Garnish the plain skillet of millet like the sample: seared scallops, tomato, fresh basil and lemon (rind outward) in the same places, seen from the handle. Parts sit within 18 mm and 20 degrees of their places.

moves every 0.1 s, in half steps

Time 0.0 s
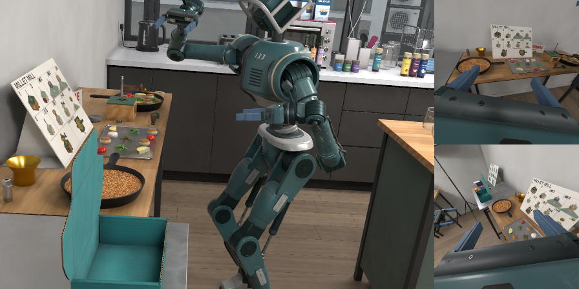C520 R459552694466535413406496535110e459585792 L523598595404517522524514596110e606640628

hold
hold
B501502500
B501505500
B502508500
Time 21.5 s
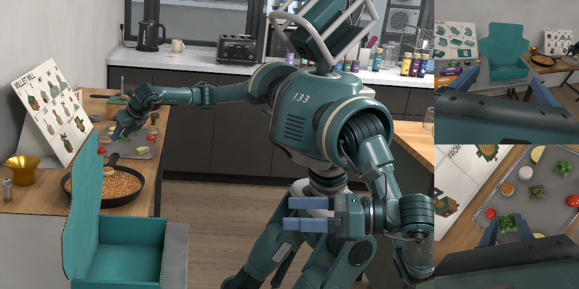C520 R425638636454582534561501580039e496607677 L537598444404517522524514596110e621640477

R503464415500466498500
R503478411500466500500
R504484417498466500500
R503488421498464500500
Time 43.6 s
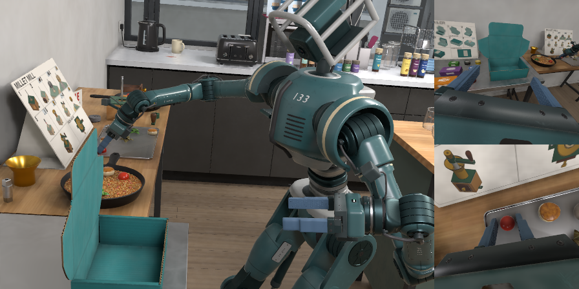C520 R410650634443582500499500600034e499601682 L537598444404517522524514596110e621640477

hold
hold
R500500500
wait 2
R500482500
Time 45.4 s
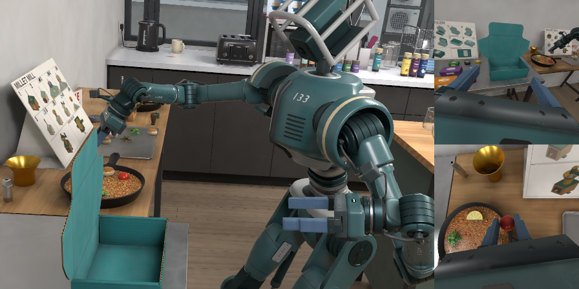C520 R414631584445582484471500596031e481602656 L537598444404517522524514596110e621640477

R508532408500488500500
R506546438500490502500
R504554470
R502544492
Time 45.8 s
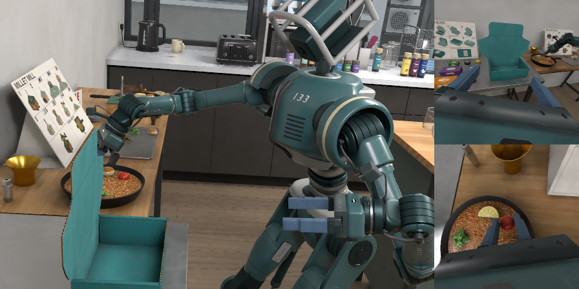C520 R415641569446582480465500594031e479606646 L537598444404517522524514596110e621640477

R500532498
R500514500
hold
hold
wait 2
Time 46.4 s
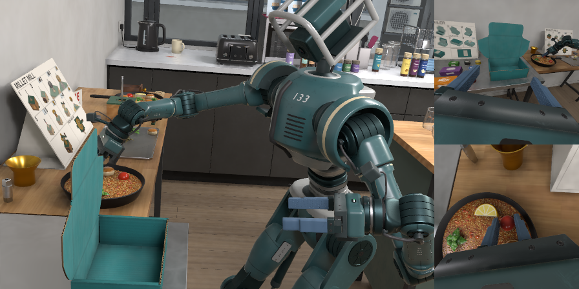C520 R415644569446582480465500594031e480608646 L537598444404517522524514596110e621640477

R500500500500500500514
R500500500500500500507
hold
hold
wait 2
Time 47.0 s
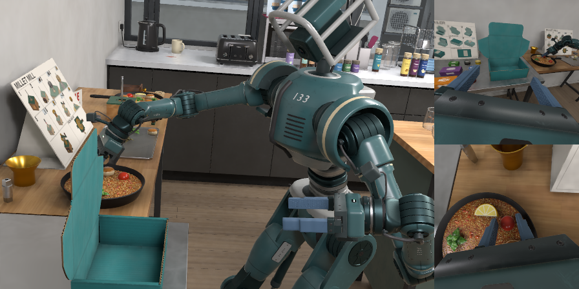C520 R415644569446582480465500594038e480608646 L537598444404517522524514596110e621640477

R500480500
R499460506
R498446530500510498500
R496444560500522498500
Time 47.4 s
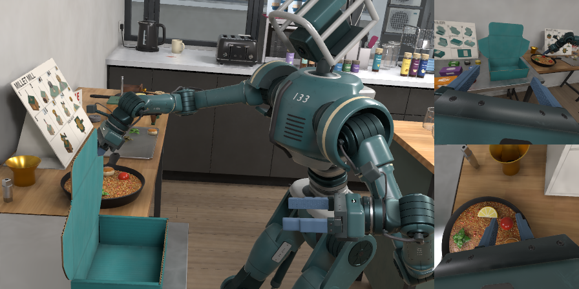C520 R415638570446582480466500594038e479605648 L537598444404517522524514596110e621640477

R494458584500530498500
R493476598501534496500
R493490598501536496500
R492496594500536498500
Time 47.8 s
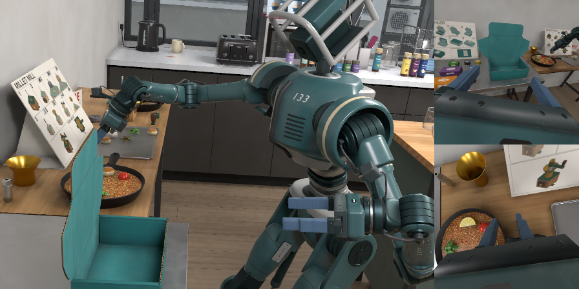C520 R414630592445583495492500600038e482602657 L537598444404517522524514596110e621640477

R493498588500536498500
R495500587501536496500e514488533
R496502583500536498500e513488529
R494502580500536498500
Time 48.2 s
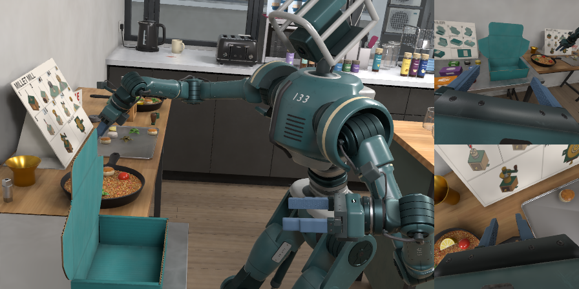C520 R413630611447584510520500598038e485600665 L537598444404517522524514596110e621640477

R495504578500536498500
R495504576500536498500
R495504576500536498500
R495506578498536500500
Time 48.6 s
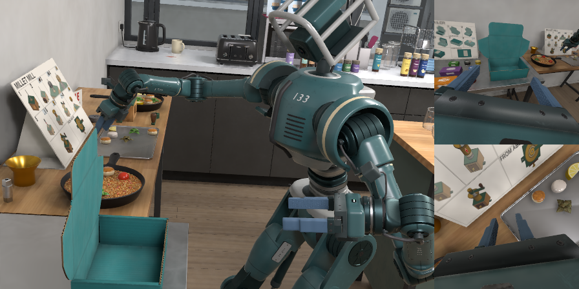C520 R411631629453585524546500589038e488599669 L537598444404517522524514596110e621640477

R495506576498536500500
R495504578500538500500
R497506579500536498500
R496508581500536498500
